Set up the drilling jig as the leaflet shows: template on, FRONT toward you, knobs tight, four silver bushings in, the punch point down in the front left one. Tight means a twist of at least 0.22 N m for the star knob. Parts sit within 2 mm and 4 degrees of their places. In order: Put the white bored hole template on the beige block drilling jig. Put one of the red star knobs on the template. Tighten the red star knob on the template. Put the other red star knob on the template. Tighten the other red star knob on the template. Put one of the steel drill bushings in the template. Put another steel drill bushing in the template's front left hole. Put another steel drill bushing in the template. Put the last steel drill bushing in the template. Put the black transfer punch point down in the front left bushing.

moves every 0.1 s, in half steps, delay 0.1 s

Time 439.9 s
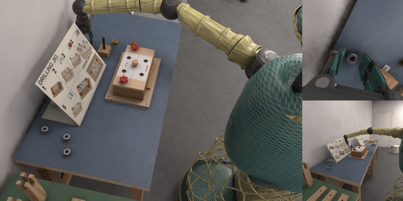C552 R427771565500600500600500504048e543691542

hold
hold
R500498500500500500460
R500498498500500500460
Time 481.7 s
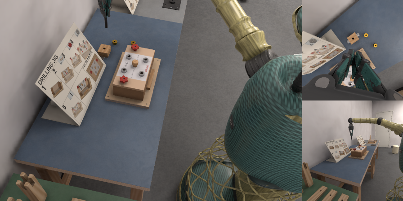C552 R463701543499600500589501545008e580655562

R581488403e546502525
R583516402e542510524
R583528402e536510520
R584532400e531510517
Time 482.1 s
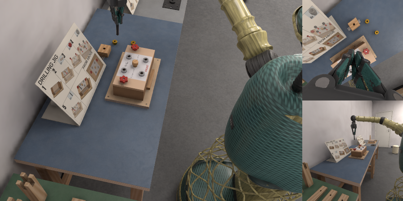C552 R480699522499600500589501546008e589654566

R584532398e526506514
R584536400e518506510
R579544405e512508509
R573550412e505508505
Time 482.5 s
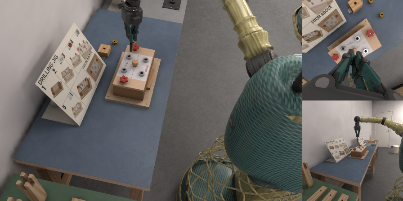C552 R497707501499600500589500546008e595655569

R561554428
R544556448
R525550469
R511538486
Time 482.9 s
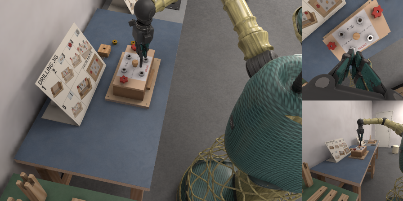C552 R509718487500600500589500546008e595657570

R503520495
R503508497
R502500498
hold
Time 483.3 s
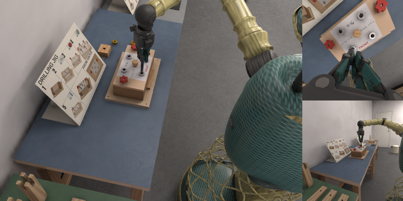C552 R509722486500600499589500545008e595658570

hold
R500504500
R500510500
R500514500
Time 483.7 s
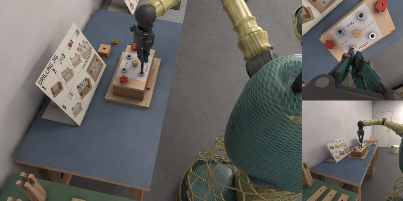C552 R509723487500600500589500545008e595658570

R500514498500498502500
R500516498e499512504
R500520498e495514503
R500522500
